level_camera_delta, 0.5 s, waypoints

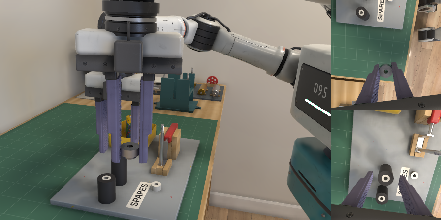R -90 297 617, 0 100 0, 98 0 -22, 60. L -42 195 395, 0 100 0, 100 0 3, 26. Camera 393, 1 31 95, 100 -4 0

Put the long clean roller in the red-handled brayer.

R500527500500500500465 L500500500500500501490
